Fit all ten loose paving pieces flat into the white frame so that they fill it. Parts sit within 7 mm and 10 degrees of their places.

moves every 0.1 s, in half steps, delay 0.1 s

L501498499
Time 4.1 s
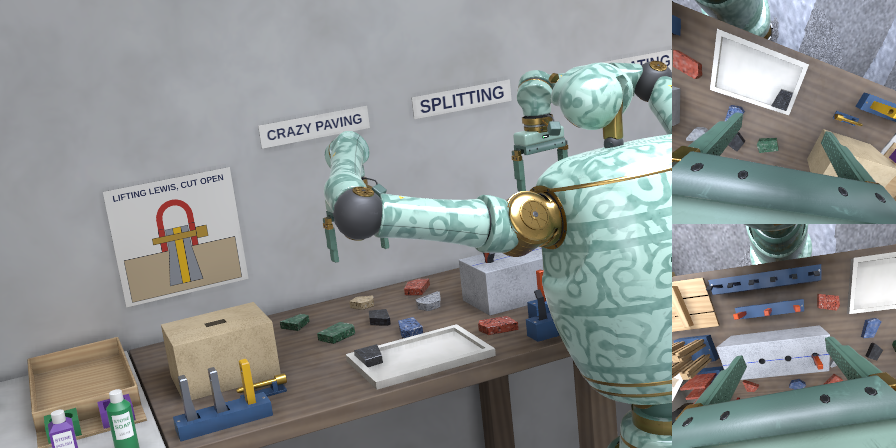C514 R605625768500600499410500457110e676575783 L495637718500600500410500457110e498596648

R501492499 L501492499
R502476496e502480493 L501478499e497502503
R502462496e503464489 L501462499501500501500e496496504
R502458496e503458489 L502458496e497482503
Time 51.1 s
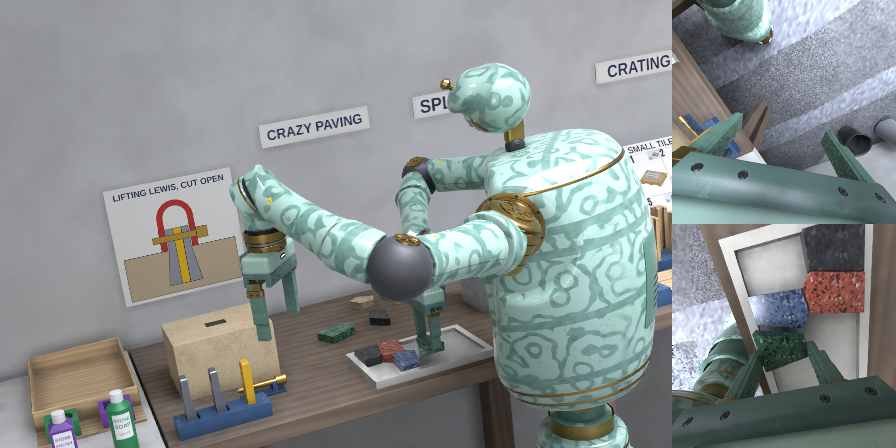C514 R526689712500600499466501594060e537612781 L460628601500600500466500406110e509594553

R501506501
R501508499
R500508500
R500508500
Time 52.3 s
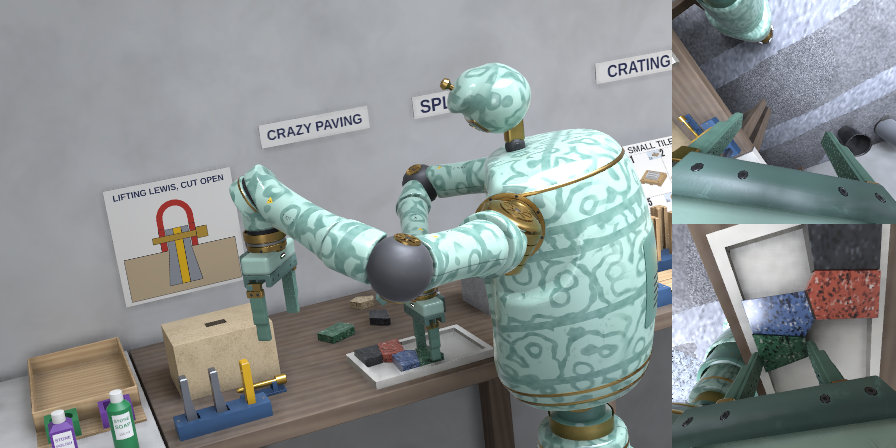C514 R525695711500600499467501594060e537616780 L460628601500600500466500406110e509594553

R500502500
hold
R500500500
R501502501
hold
R500498500
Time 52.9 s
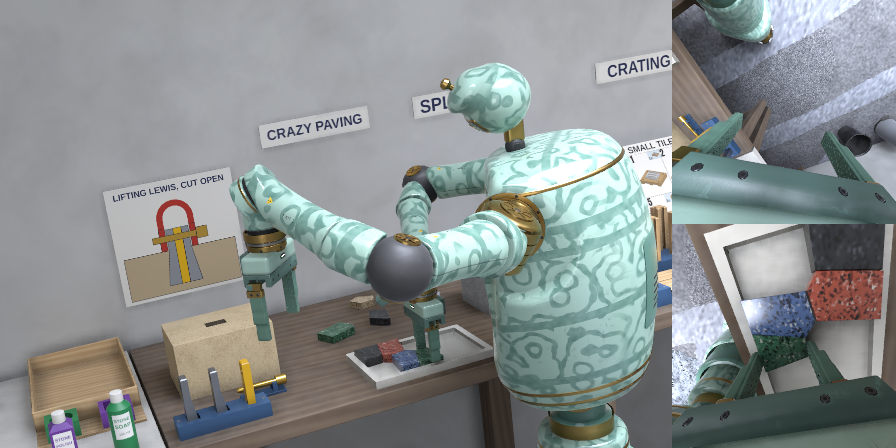C514 R525696711500600499467501594060e537617780 L460628601500600500466500406110e509594553

hold
hold
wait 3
R503500500500500500510
R503500500500500500507
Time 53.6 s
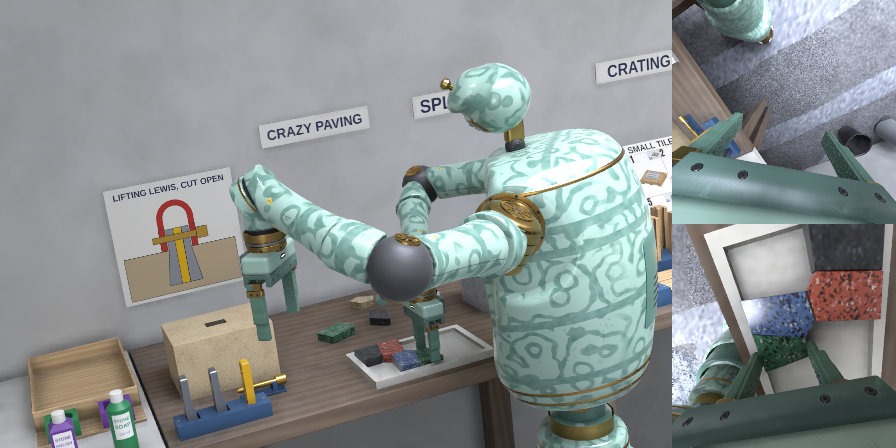C514 R525696711500600499467501594060e537617779 L460628601500600500466500406110e509594553

hold
hold
hold
hold
R500484500503500500500
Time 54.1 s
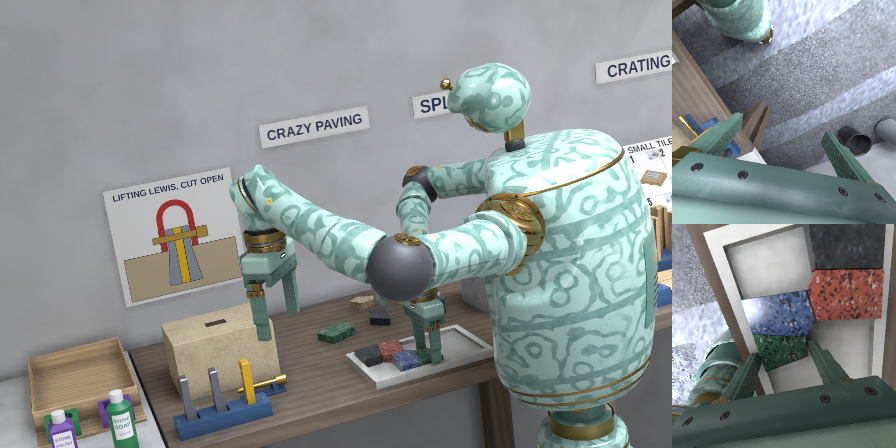C514 R525696711500600499467501594067e537617780 L460628601500600500466500406110e509594553

R499470501
R494472508500504500500
R485476519500510500538
R468472542500520500500
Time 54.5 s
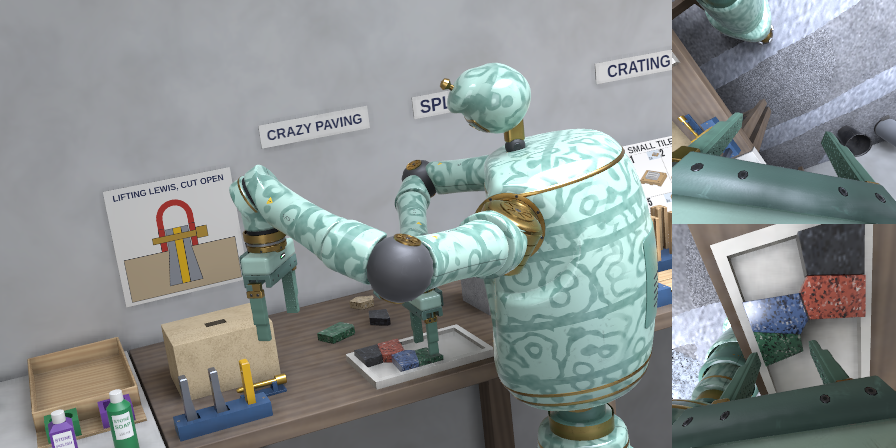C514 R524691712500600500469500595068e537614780 L460628601500600500466500406110e509594553

R447468564500530500500
R434468582500540500500
R427472590500544500500
R424476592501544501500
